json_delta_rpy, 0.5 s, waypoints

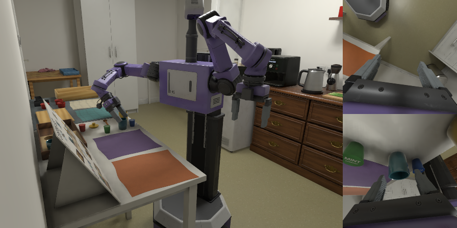R 332 -256 67, -28 54 -79, -89 -46 0, 72. L 349 477 234, 0 0 -100, 0 100 0, 94. Base. Camera 1108 788 503, -72 -63 -31, -66 75 1

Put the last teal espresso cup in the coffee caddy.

{"right": {"position": {"x": -0.1, "y": -0.4, "z": -14.8}, "rotation": {"roll": -0.1, "pitch": -0.1, "yaw": 0.0}}, "left": {"position": {"x": -0.1, "y": 0.1, "z": 0.0}}}
